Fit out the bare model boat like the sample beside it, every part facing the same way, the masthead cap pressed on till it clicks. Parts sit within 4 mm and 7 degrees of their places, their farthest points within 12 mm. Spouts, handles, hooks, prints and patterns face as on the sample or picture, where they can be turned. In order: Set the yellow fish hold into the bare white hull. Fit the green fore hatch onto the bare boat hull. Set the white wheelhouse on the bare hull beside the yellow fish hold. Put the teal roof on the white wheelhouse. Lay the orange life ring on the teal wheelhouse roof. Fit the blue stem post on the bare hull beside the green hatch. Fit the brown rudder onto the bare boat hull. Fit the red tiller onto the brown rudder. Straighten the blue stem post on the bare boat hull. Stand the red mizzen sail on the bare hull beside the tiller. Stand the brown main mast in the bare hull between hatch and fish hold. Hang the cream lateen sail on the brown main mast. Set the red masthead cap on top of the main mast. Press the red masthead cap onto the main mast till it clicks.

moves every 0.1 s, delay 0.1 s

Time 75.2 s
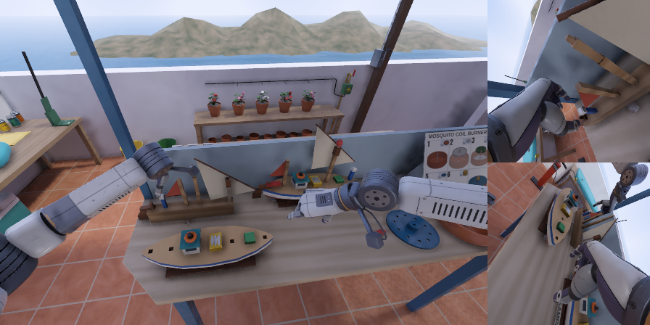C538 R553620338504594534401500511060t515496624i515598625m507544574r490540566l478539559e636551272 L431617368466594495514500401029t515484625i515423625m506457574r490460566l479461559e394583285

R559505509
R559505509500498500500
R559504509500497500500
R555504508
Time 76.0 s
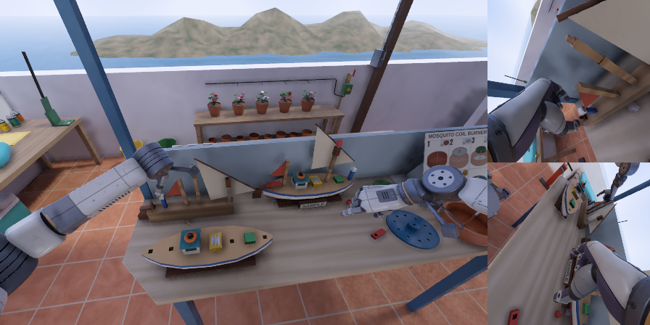C538 R595623344502594534400500505060t515496624i515598625m507544574r490540566l478539559e641554255 L431617368466594495514500401029t515484625i515423625m506457574r490460566l479461559e394582285

hold
hold
hold
R500501500
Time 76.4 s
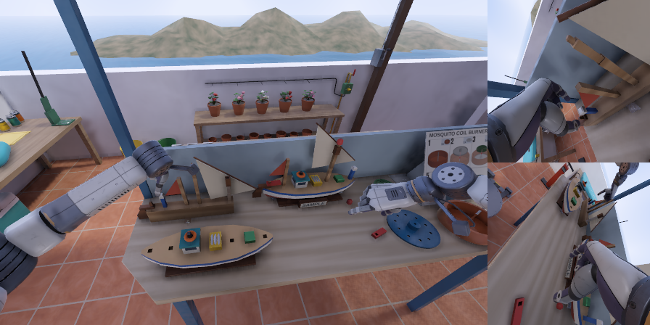C538 R600622345502594534400500504060t515496624i515598625m507544574r490540566l478539559e641554255 L431616368466594495514500401029t515484625i515423625m506457574r490460566l479461559e394582285

hold
L500504500t500493500i500504501
L499510500
L498516500t500494500i500505500
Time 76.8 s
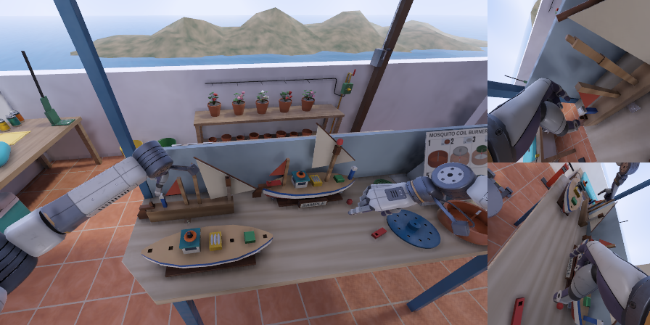C538 R600622345502594534400501504060t515496624i515598625m507544574r490540566l478539559e641554255 L431616368466594495514500401027t515482625i515424625m506457574r490460566l479461559e394582285

L497520499t500495500i500507500
L497519499t500496500i500507500
L497516499t500495500i500506500
L498510500t499495500i500507500
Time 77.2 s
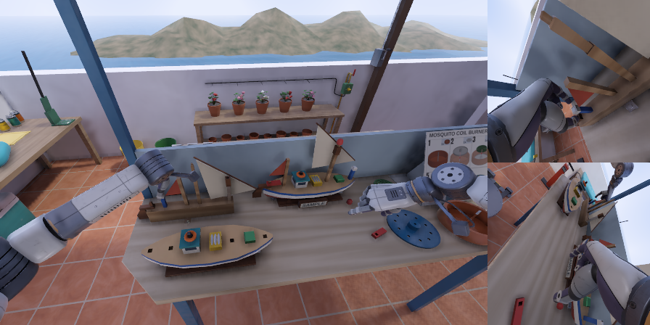C538 R600622345502594534400501504060t515496624i515598625m507544574r490540566l478539559e641554255 L430623368466594495514500401016t515475625i515431626m506457574r490460566l479461559e394585283

Lt500495500i501507500
Lt500495500i501507500
Lt500495500i501507500
Lt500499499i500503499
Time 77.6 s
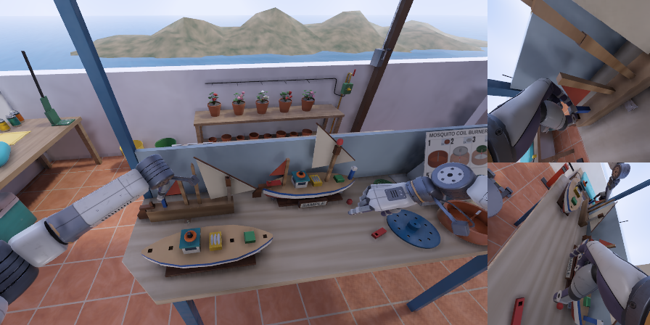C538 R600622345502594534400501504060t515496624i515598625m507544574r490540566l478539559e641554255 L429626368466594495514500401006t515469625i516439626m506457574r490460566l479461559e394586283

Lt501492497i501510496m500500499r500500499l500500499
Lt502483494i503517493m500500497r500500497l500500498
Lt502477492i504521491l500500497
Lm500500497r500500497
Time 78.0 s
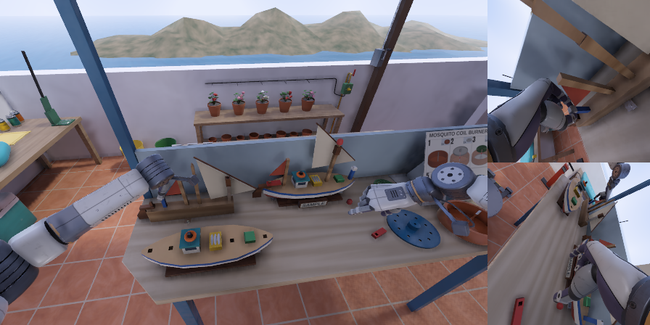C538 R600622345502594534400501504060t515496624i515598625m507544574r490540566l478539559e641554255 L429626368466594495514500401004t515468624i516442625m507457573r490460565l479461559e394586283

Lm500500497r500500497l501499497
Lm500500497
Lm500500497r500500497l500499498
Lm500500497l500500498
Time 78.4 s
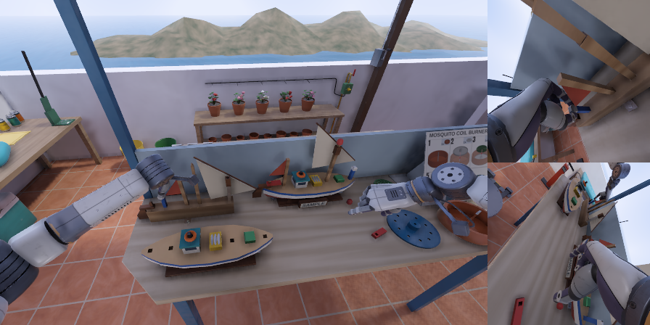C538 R600622345502594534400501504060t515496624i515598625m507544574r490540566l478539559e641554255 L429626368466594495514500401003t516467624i519442626m507457569r491460561l479460555e394586283

Lt502479492m500500497r499500497l500500498
hold
Lm500500498r500499498l501501503
hold
hold
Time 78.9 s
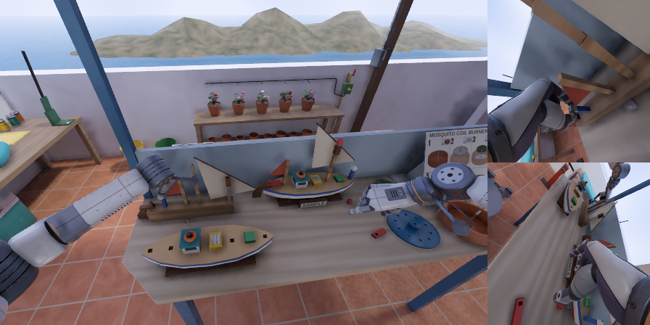C538 R600622345502594534400501504060t515496624i515598625m507544574r490540566l478539559e641554255 L429626368466594495514500401003t516467624i519442626m507457565r490460558l479460553e394586283

Ll501501502
hold
Ll501501502
Ll502501502
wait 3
L500494500
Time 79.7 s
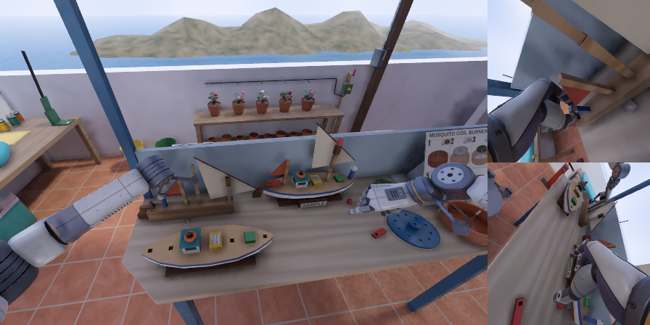C538 R600622345502594534400501504060t515496624i515598625m507544574r490540566l478539559e641554255 L429626368466594495514500401003t516467624i519442626m507457564r491459557l481463558e394586283

L500487500
L500479501
L502475498500501500500
L507471491500506500500
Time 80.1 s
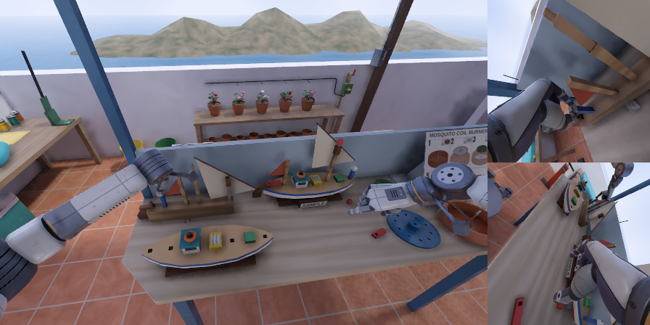C538 R600622345502594534400501504060t515496624i515598625m507544574r490540566l478539559e641554255 L429621368466594495514500401003t515467624i519442626m507457564r491459557l481463558e394585283

L514470482500511500500
L520471473500516500500e485488492
L524472467500519500500
L527474465500520500500
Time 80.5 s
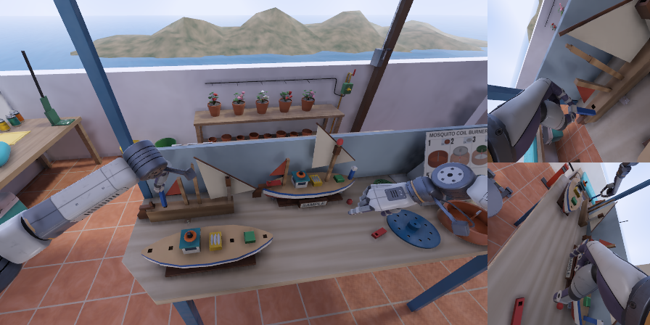C538 R600622345502594534400501504060t515496624i515598625m507544574r490540566l478539559e641554255 L435609360466594501498501400002t513466624i519442626m507457564r491459557l481463558e390581282

L530476466499521500500
L532479469499521500500
L535483472499521500500
R500500500 L538488474500521500500
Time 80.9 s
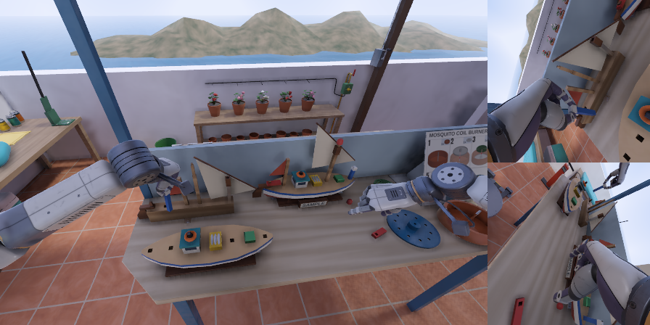C538 R600622345502594534400501504060t515496624i515598625m507544574r490540566l478539559e641554255 L447600348467594511470500405002t513466624i519442626m507457564r491459557l481463558e386578279

L542492476500521500500
L544496478499520500500
L547498480499521500500e515500514
L547500482500520500500e516500515
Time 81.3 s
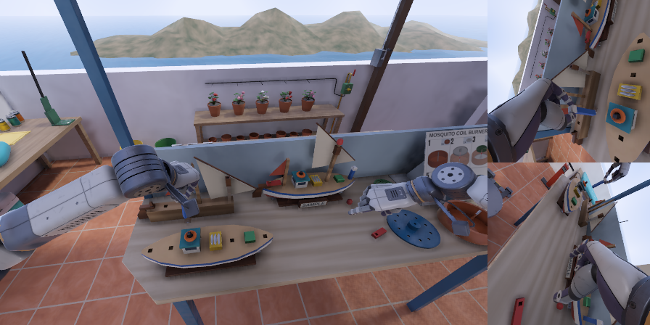C538 R600622345502594534400501504060t515496624i515598625m507544574r490540566l478539559e641554255 L463597339471594519445500416002t513466624i519442626m507457564r491459557l481463558e389578282

L548500482500521499500
L547501483500521499500
L547503485499521500500
L547506489500520500500
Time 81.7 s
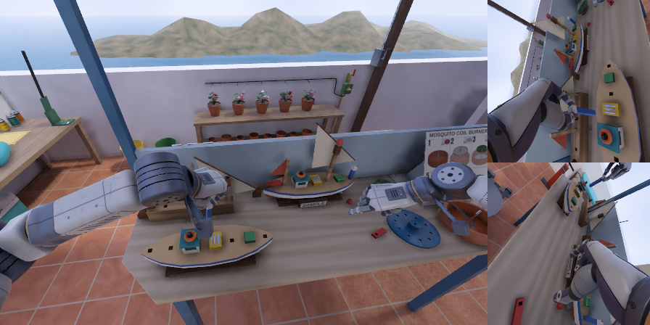C538 R600622345502594534400501504060t515496624i515598625m507544574r490540566l478539559e641554255 L482597332478594526424500435002t513466624i519442626m507457564r491459557l481463558e396578288

L547509494500521500500
L546512499500521499500
L545515503499521499500
L545517506500520499500
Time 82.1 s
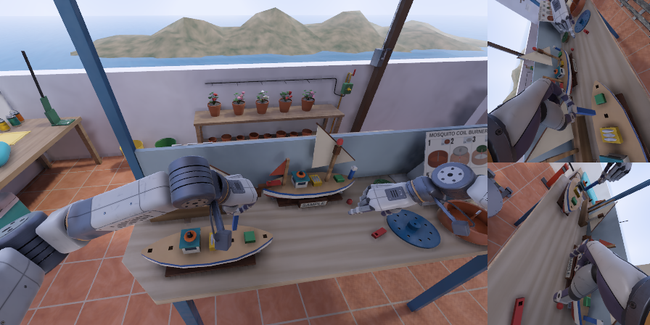C538 R600622345502594534400501504060t515496624i515598625m507544574r490540566l478539559e641554255 L500601331485594531409500459002t513466624i519442626m507457564r491459557l481463558e406580294

L543518508500520500500
L538522508500517500500
L529525506500513500500
L516525503500507499500
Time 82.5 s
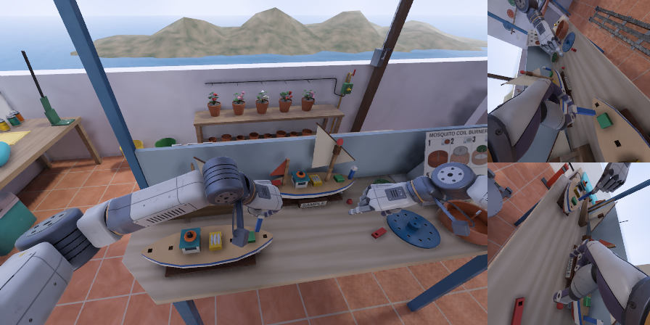C538 R600622344502594534400501504060t515496624i515598625m507544574r490540566l478539559e641554254 L516609333493594533402499482002t513466624i519442626m507457564r491459557l481463558e417583298

L506520501
L500511500501501499500
hold
L500501500
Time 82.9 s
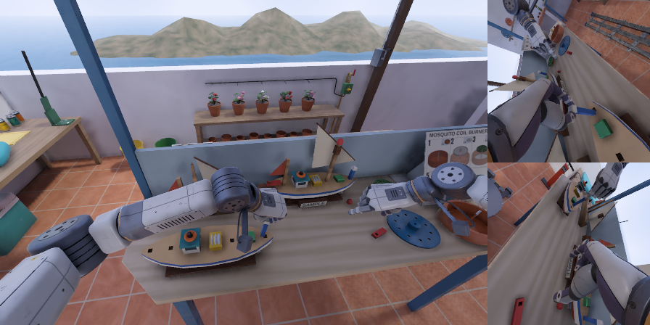C538 R600622345502594534400501504060t515496624i515598625m507544574r490540566l478539559e641554255 L520615334496594534401500487002t513466624i519442626m507457564r491459557l481463558e420587297

hold
hold
L500499500500498499500
L500499500500495498500
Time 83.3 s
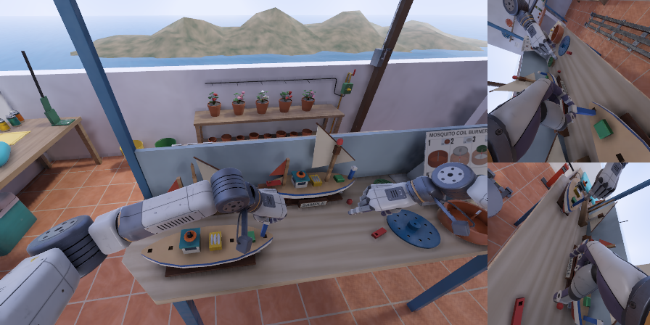C538 R600622344502594534400501504060t515496624i515598625m507544574r490540566l478539559e641554255 L519616334496594534401500487002t513466624i519442626m507457564r491459557l481463558e420587297

L500499501500493497500
L500500501500491497500
L500500501500491496500
L500500500501491496500
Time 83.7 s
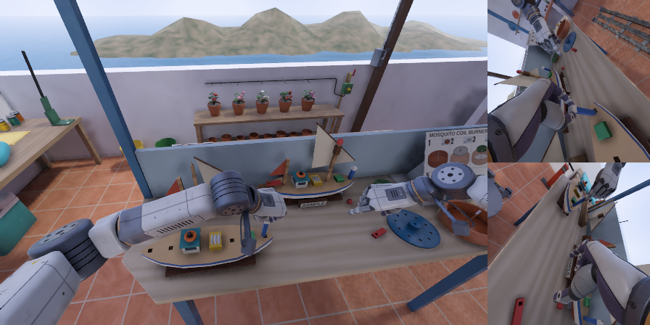C538 R600622345502594534400501504060t515496624i515598625m507544574r490540566l478539559e641554255 L519615334496594534403504477002t513466624i519442626m507457564r491459557l481463558e420589296

L500500500501491496500
L500500500501491497500e500504498
L500500501500492497500
L500500501500494498500
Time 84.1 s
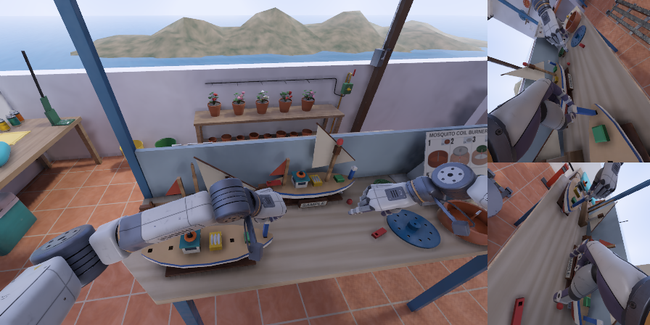C538 R600622345502594534400501504060t515496624i515598625m507544574r490540566l478539559e641554255 L520615334497594534406509466002t513466624i519442626m507457564r491459557l481463558e420592295

hold
hold
hold
L500501500501500499500
L500503500
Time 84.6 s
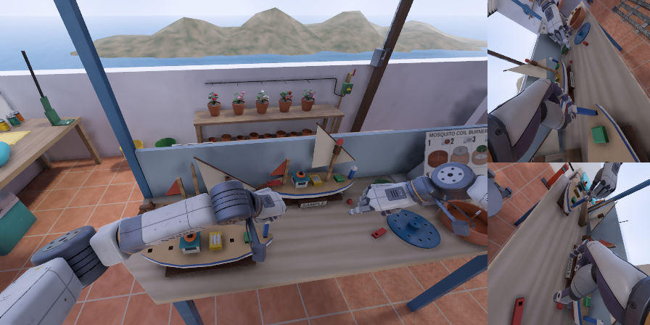C538 R600622345502594534400501504060t515496624i515598625m507544574r490540566l478539559e641554255 L520616334497594534408510462002t513466624i519442626m507457564r491459557l481463558e420593295

L499504500500500499500
L499504500
L500504500
L501505499
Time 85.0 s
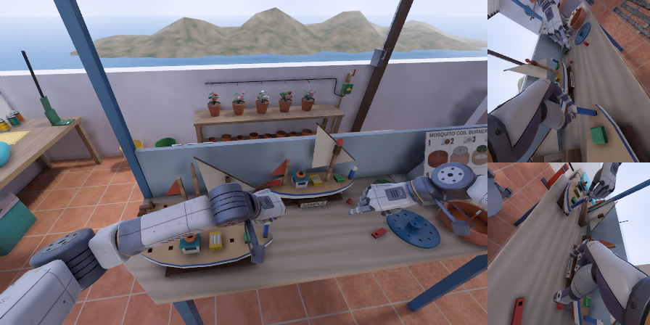C538 R600622345502594534400501504060t515496624i515598625m507544574r490540566l478539559e641554255 L519617334498594534408512462002t513466624i519442626m507457564r491459557l481463558e419594294

L501505499
L500506500
hold
hold
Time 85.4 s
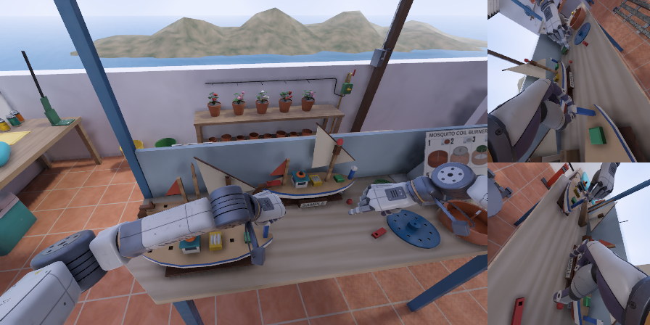C538 R600622345502594534400501504060t515496624i515598625m507544574r490540566l478539559e641554255 L520618334498594535408512462002t512466623i519442626m507457564r491459557l481463558e419595293

hold
L499505500500500499500
L499507499500499499500
L499509500
